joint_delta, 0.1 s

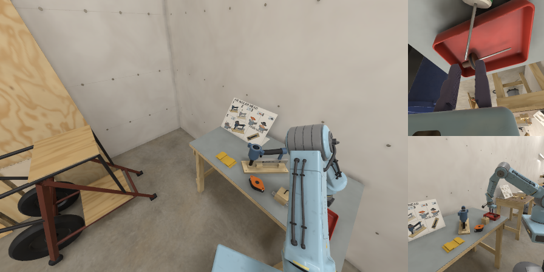R joints -10 52 -43 112 32 41 61, 492 -194 899, -9 -15 -98, 78 -63 2, 23. Torso joints 583. Camera 20 214 1582, 73 27 -63, 34 -94 0

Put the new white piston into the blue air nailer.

R465568436437475635650500
